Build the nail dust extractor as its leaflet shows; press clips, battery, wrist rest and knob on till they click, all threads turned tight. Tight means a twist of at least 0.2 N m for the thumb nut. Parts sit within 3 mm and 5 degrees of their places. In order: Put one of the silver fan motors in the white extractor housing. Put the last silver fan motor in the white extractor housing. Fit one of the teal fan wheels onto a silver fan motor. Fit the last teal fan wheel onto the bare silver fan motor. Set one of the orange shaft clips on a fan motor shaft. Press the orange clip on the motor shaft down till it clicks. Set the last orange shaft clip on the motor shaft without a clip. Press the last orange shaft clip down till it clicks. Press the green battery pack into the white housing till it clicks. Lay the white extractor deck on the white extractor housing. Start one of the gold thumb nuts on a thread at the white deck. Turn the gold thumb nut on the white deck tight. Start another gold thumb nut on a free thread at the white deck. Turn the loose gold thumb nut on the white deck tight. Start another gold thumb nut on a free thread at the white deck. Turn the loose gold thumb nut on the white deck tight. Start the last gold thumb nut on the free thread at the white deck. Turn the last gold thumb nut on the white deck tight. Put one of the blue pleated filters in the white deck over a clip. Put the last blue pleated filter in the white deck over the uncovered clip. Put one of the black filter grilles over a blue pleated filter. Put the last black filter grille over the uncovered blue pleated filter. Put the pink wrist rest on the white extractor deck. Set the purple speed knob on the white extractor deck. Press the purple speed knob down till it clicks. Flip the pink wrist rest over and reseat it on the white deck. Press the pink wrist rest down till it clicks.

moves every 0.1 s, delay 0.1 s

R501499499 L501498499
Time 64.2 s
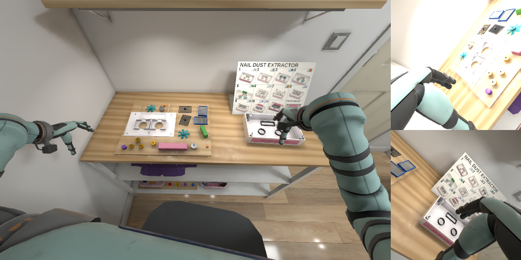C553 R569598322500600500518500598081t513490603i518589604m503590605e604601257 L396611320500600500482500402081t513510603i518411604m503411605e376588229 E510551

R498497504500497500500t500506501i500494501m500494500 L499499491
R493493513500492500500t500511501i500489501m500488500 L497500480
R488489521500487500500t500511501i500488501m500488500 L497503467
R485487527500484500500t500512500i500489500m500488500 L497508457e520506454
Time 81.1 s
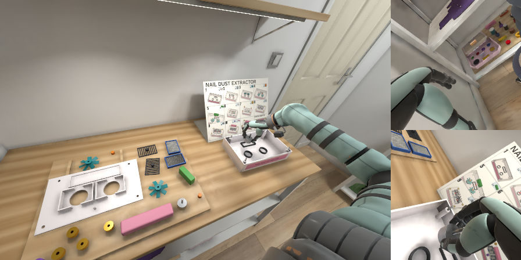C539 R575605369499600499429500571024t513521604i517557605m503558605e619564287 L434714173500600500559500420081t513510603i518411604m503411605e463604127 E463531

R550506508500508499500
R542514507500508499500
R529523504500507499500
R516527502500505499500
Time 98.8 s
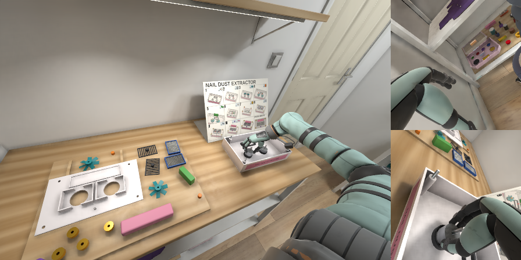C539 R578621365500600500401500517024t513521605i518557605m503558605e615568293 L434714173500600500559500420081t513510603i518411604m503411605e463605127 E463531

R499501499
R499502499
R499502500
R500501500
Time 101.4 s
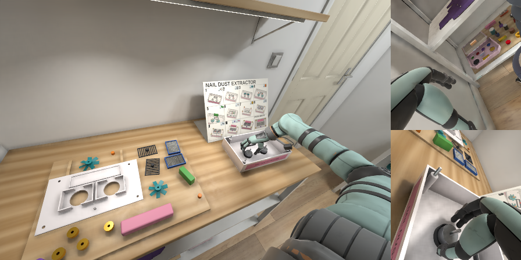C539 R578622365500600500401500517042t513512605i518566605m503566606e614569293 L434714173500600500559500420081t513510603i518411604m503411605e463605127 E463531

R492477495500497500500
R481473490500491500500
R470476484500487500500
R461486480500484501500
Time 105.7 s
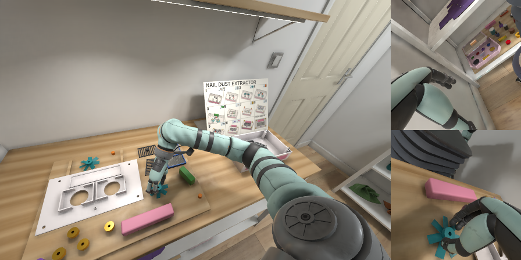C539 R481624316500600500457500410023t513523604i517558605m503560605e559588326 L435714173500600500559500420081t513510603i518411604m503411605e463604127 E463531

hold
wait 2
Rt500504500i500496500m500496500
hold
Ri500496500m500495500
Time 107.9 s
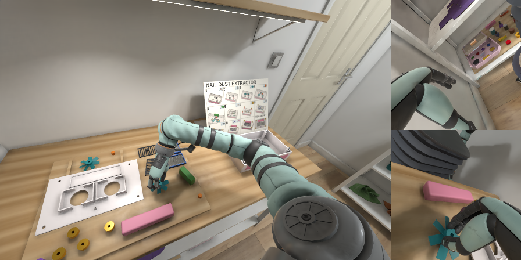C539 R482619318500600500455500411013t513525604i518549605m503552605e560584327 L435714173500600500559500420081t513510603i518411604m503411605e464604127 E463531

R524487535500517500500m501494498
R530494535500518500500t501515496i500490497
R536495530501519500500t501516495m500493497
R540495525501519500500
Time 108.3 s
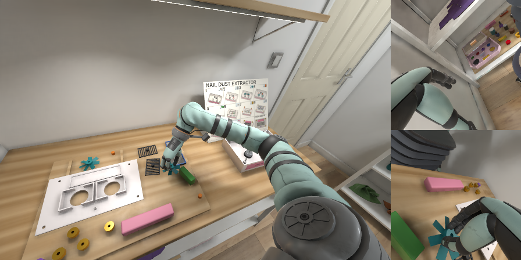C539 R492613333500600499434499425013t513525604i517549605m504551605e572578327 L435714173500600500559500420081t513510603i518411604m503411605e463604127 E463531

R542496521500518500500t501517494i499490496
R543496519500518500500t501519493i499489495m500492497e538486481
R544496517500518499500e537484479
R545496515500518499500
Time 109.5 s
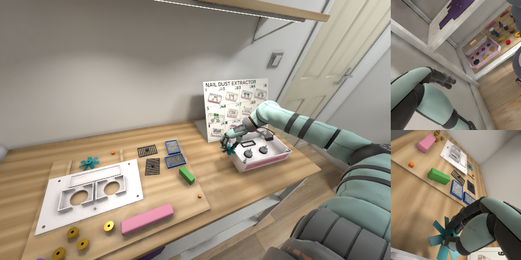C539 R550609357499600500400499501012t513525604i518548605m503551605e613557299 L434714173500600500559500420081t513510603i518411604m503411605e463604127 E463531

R546496514500518499500
R545496514500519499500
R545497514500519499500
R545497514500519500500
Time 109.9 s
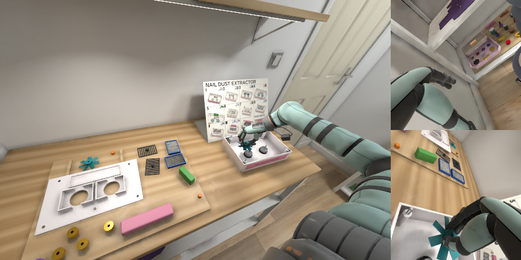C539 R570608363499600500404499528012t513525604i518548605m503551605e617559291 L434714173500600500559500420081t513510603i518411604m503411605e463604127 E463531

R546498514500519500500
R543501514500518499500
R539504512500516499500m501491496
R531507509500513499500
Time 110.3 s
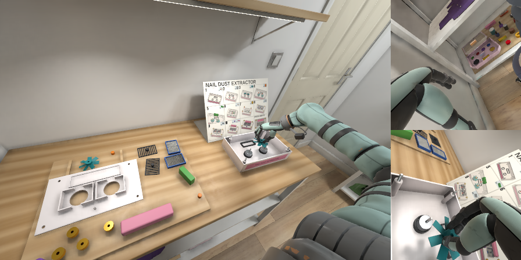C539 R589607370499600501416499554012t513525604i518548605m503551605e619560288 L434714173500600500559500420081t513510603i518411604m503411605e463604127 E463531

R520510506500508499500e499503503
R510509503e499501503
Re499502502
R500501499
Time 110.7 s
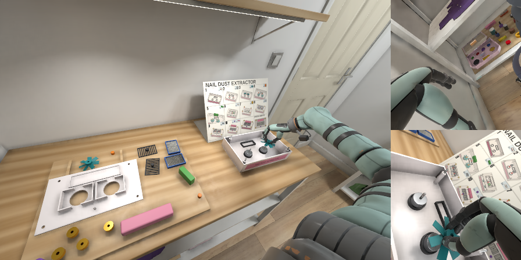C539 R599610373500600501423499564012t513525604i518548605m504551605e619561288 L434714173500600500559500419081t513510603i518411604m503411605e463604127 E463531

R500499499
hold
R499499499
R498502499
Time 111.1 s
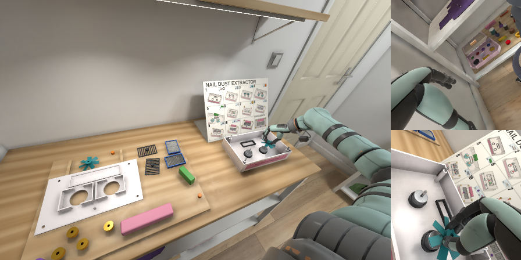C539 R600611373500600501423500564012t513525604i518548605m504551605e619562288 L434714173500600500559500419081t513510603i518411604m503411605e463604127 E463531

R498503499
R498503499
R499503499
R500503499
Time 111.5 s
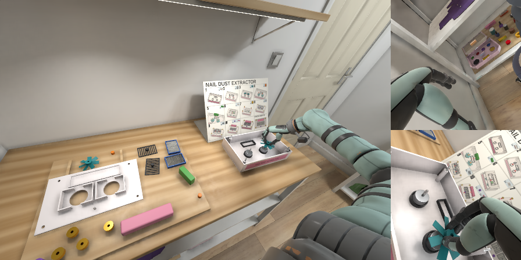C539 R599613373500600501423500564012t513525604i518548605m504551605e619563288 L434714173500600500559500420081t513510603i518411604m503411605e463604127 E463531

R500503499
R499503499
R499504499
R500504499
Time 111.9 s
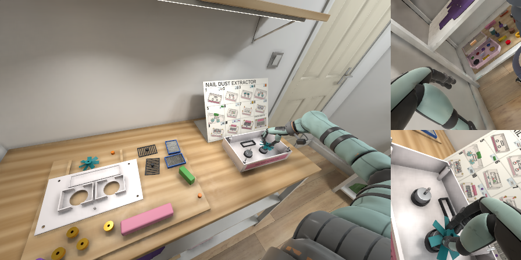C539 R599615373500600501423500564012t513525604i518548605m504551605e619564288 L434714173500600500559500420081t513510603i518411604m503411605e463604127 E463531

R500504499
R499504499
R499504500
R500504500i499490496m500490495
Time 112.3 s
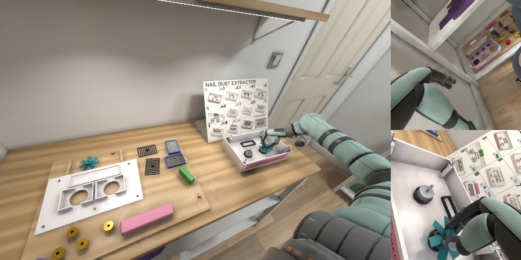C539 R599618373500600501423500564012t513525604i518548605m504551605e618565288 L434714173500600500559500420081t513510603i518411604m503411605e463604127 E463531

R500502499
hold
hold
Rt501518494i499491496m500491495
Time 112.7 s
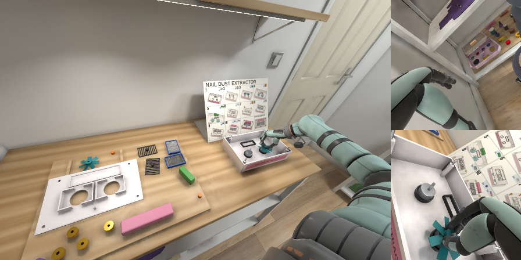C539 R599619373500600501423500564012t513525604i518548605m503551605e618566288 L434714173500600500559500420081t513510603i518411604m503411605e463604127 E463531

Rt501509498i499496499m500496498
R500498499t500499500i501500500m501500500
Ri500501500m501501500
R499497500t500498500i500501500m500502500
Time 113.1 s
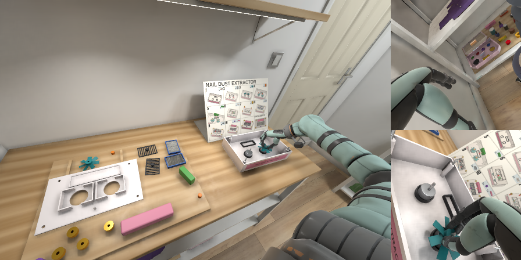C539 R599619373500600501423500564014t513524604i518550605m503552605e618566288 L434714173500600500559500420081t513510603i518411604m503411605e463604127 E463531

R499495500t500498500i500502500m500502500
R499492499t500497500i500503500m500503500
R499487499t500494500i500509500m500507500
R500483499t500496500
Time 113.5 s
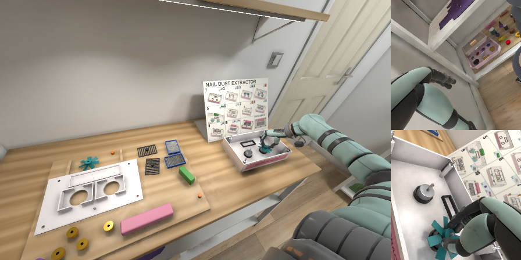C539 R599618373500600501423500564019t513522604i518552605m503554605e618565288 L434714173500600500559500420081t513510603i518411604m503411605e463604127 E463531

R500477499
R499472499
R499472500
R499477500e500486502
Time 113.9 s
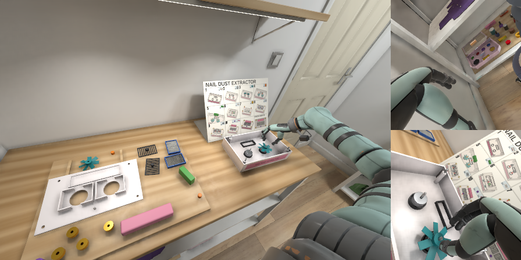C539 R599609373500600501423500564030t513518604i518560605m503560605e619561287 L434714173500600500559500420081t513510603i518411604m503411605e463604127 E463531

R499486499
hold
hold
hold
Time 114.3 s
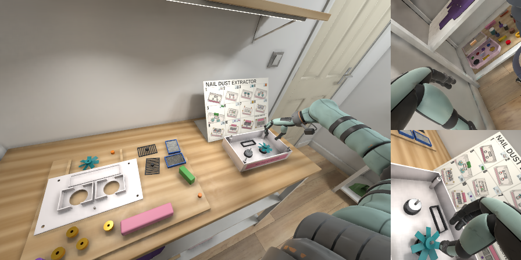C539 R599602373500600501423500564030t513518604i518560605m503560605e619557287 L434714173500600500559500419081t513510603i518411604m503411605e463604127 E463531

hold
hold
R499498499
hold
R499498499
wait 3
Re500511501
Re498522500
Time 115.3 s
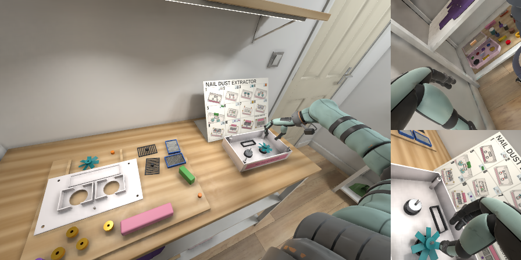C539 R599602373500600501423500564030t513518604i518560605m503560605e619557287 L434714173500600500559500419081t513510603i518411604m503411605e463604127 E463531

Re496528502
Re494528503
hold
Re498507501
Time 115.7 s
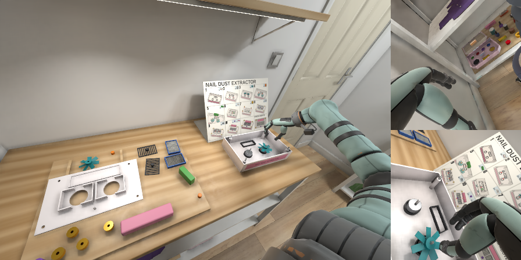C539 R599603373500600501423500564030t513518604i518560605m503560605e618568288 L434714173500600500559500420081t513510603i518411604m503411605e463604127 E463531

hold
hold
hold
R488499496
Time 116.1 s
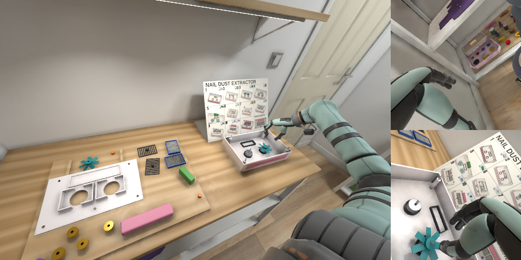C539 R599603373500600501423500564030t513518604i518560605m503560605e617570288 L434714173500600500559500419081t513510603i518411604m503411605e463604127 E463531

R475500493500501500500
R463501490
R455501488500501501500
R451502486500501501500
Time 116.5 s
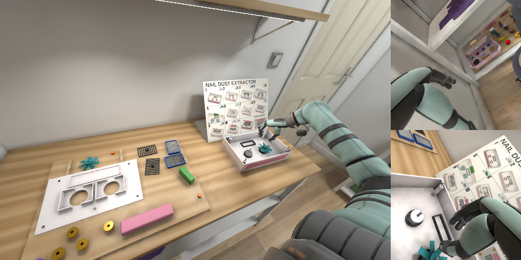C539 R589603370501600501424500565030t513518604i518560605m503560605e618570286 L434714173500600500559500420081t513510603i518411604m503411605e463604127 E463531

R449502486
R448502486500501501500
R448502486
R447502486499501501500
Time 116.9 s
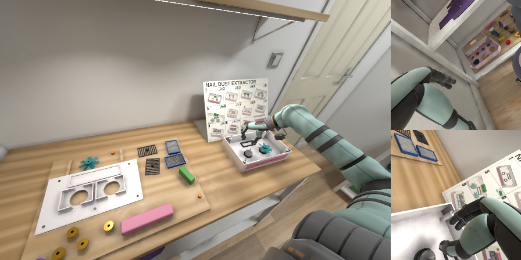C539 R568605365500600501425500566030t513518604i518560605m503560605e618570286 L434714173500600500559500420081t513510603i518411604m503411605e463604127 E463531

R448501486e492491518
R448501486500501500500e490493520
R448502486500502500500e487490524
R447502486e485485527
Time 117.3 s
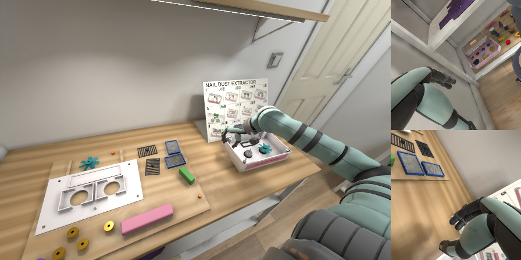C539 R545607359501600500426500567030t513518604i518560605m503560605e615566294 L434714173500600500559500420081t513510603i518411604m503411605e463605128 E463531

R447502486500501501500e480487530
R448501486500501501500e475497531
R449501487500501501500e470511531
R449502488500501501500e465524530
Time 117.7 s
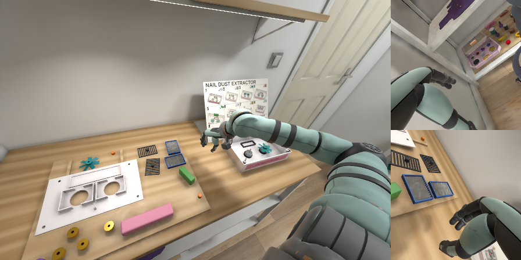C539 R522609353500600500428500569030t513518604i518560605m503560605e606562307 L434714173500600500559500420081t513510603i518411604m503411605e463605127 E463531

R447502489500501501500e459531529
R447501490500501501500e454532526
R447501490500501501500
R447501490500501500500
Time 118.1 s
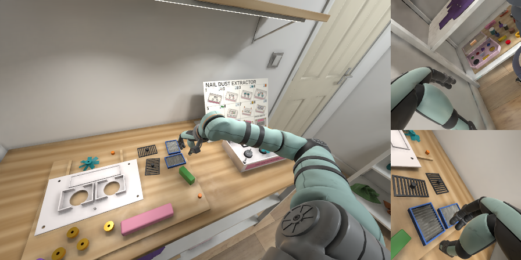C539 R499610349500600500429500570030t513518604i518560605m503560605e589574319 L434714173500600500559500420081t513510603i518411604m503411605e463604127 E463531

R448501491501501500500
R448502492501501501500
R448502493500501501500
R449502494500501501500
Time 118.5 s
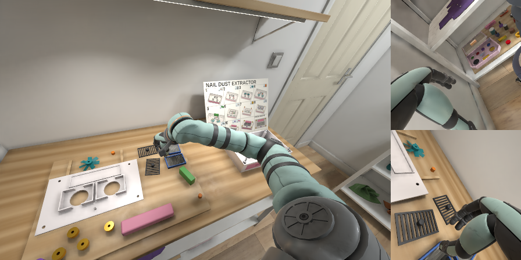C539 R476612345500600500430500571030t513518604i518560605m503560605e566583327 L435714173500600500559500420081t513510603i518411604m503411605e464604127 E463531

R449502494500502501500
R449502494
R448502494
R449503494500501500500
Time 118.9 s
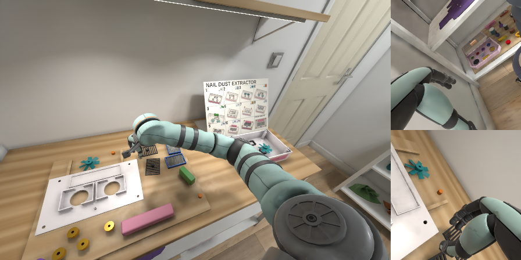C539 R453613343500600500432500573030t513518604i518560605m503560605e542586328 L435714173500600500559500420081t513510603i518411604m503411605e464604127 E463531

R449503494500502501500
R449503495
R450503495501501501500
R455502495
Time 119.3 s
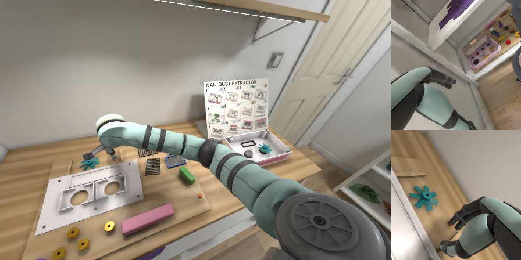C539 R430615340500600499433501574030t513518604i518560605m503560605e519584323 L435714173500600500559500420081t513510603i518411604m503411605e464604127 E463531

R461502496500501501500
R470502498
R479501499500501501500
R490500500
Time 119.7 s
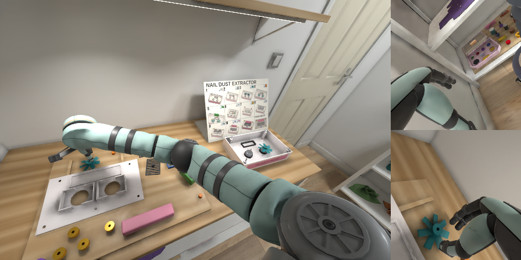C539 R412616338501600500434501575030t513518604i518560605m503560605e502579314 L435714173500600500559500420081t513510603i518411604m503411605e464604127 E463531

hold
hold
hold
hold
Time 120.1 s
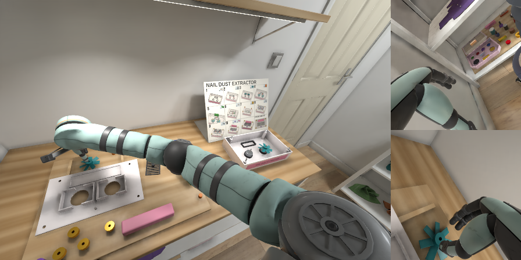C539 R409616338500600500434500575030t513518604i518560605m503560605e499577312 L435714173500600500559500420081t513510603i518411604m503411605e464604127 E463531

hold
R502499500
R503499501
hold
hold
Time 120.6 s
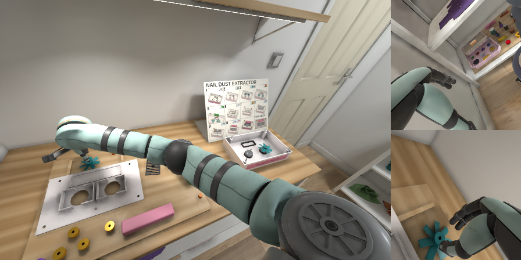C539 R409617339500600500434500575030t513518604i518560605m503560605e499578313 L435714173500600500559500420081t513510603i518411604m503411605e464604127 E463531

hold
R501503500
R501507500
R501510499
